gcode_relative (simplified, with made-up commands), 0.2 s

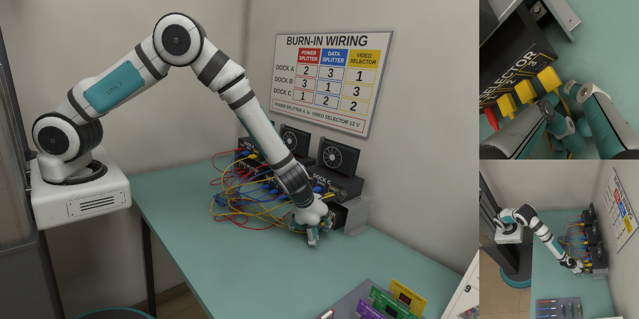R 650 -335 818, 60 -2 -80, -80 4 -60, 39, tips 0 28 99, 10 -2 147, 16 22 108, -16 22 108, -7 -2 147. Base. Camera 16 -758 1305, 56 75 -36, 81 -58 6

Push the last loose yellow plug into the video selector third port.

G91 G1 X0.7 Y-0.4 Z2.5 A0.5 B0.0 C1.9 S38.4
